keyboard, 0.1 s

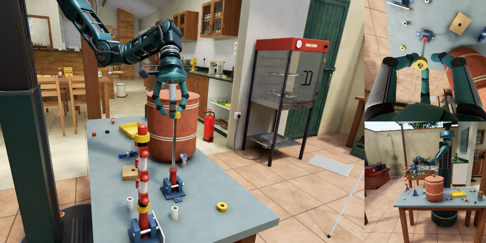R -26 168 636, 4 100 -2, -14 3 99, 32, tips 0 -25 153, 20 12 152, -22 13 153. Base. Camera 456, 1 30 95, 100 -4 0

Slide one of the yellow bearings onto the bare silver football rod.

> f9 w1 k1 l3 x2
